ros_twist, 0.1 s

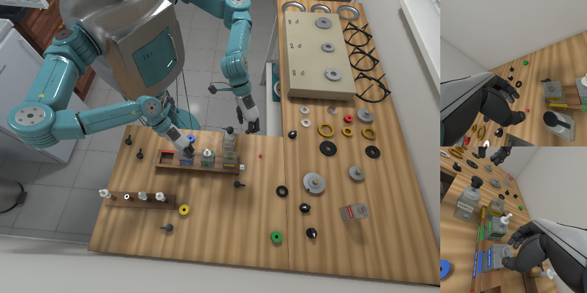R 471 -232 139, 0 0 -100, 100 -9 0, 29, tips 15 26 124, 24 70 125, 7 71 125. L 617 -41 213, 0 0 -100, -96 29 0, 30, tips 15 -24 124, 24 -69 126, 6 -70 126. Base. Camera 786 -422 893, -25 34 -90, 80 61 1

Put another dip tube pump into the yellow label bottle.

right_twist: {linear: {x: 0.000, y: 0.000, z: 0.000}, angular: {x: 0.00, y: 0.00, z: 0.00}}
right_gripper: {position: 0.028}
right_thumb: {thumb_x: 0.000, thumb_y: 0.000, thumb_z: 0.000}
right_index: {index_x: 0.000, index_y: 0.000, index_z: 0.000}
right_middle: {middle_x: 0.000, middle_y: 0.000, middle_z: 0.000}
left_twist: {linear: {x: 0.000, y: 0.000, z: 0.000}, angular: {x: 0.00, y: 0.00, z: 0.00}}
left_gripper: {position: 0.030}
left_thumb: {thumb_x: 0.000, thumb_y: 0.000, thumb_z: 0.000}
left_index: {index_x: 0.000, index_y: 0.000, index_z: 0.000}
left_middle: {middle_x: 0.000, middle_y: 0.000, middle_z: 0.000}
cmd_vel: {linear: {x: 0.000, y: 0.000}, angular: {z: 0.00}}
